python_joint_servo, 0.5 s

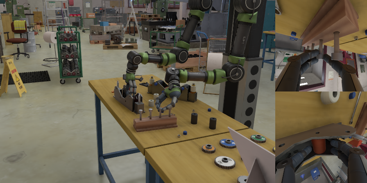R joints -10 20 79 -11 -88 -79, 633 -82 64, 20 51 -84, -9 86 50, 49, tips 0 -34 145, 12 33 147, -12 33 147. L joints -17 1 93 -65 -92 -26, 583 255 97, 74 39 -54, -47 88 0, 9, tips 0 13 144, 12 -14 146, -12 -14 146. Torso joints 749. Base. Camera 1155 1409 595, -34 -89 -30, -93 36 0
right.servo_j([-0.168, 0.346, 1.383, -0.194, -1.544, -1.374])
right.gripper.move(0.049)
right.move_thumb(0.000, -0.034, 0.145)
right.move_index(0.012, 0.033, 0.147)
right.move_middle(-0.012, 0.033, 0.147)
left.servo_j([-0.305, 0.011, 1.621, -1.141, -1.600, -0.446])
left.gripper.move(0.009)
left.move_thumb(0.000, 0.013, 0.144)
left.move_index(0.012, -0.014, 0.146)
left.move_middle(-0.012, -0.014, 0.146)
torso.move(0.749)
base.move(0.000, 0.000, 0.000)

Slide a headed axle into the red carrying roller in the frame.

right.servo_j([-0.151, 0.343, 1.474, -0.190, -1.629, -1.409])
right.gripper.move(0.050)
right.move_thumb(0.000, -0.033, 0.145)
right.move_index(0.012, 0.032, 0.147)
left.servo_j([-0.307, 0.012, 1.630, -1.141, -1.605, -0.454])
left.gripper.move(0.000)
left.move_thumb(0.000, 0.001, 0.140)
left.move_index(0.012, -0.004, 0.142)
left.move_middle(-0.012, -0.004, 0.142)
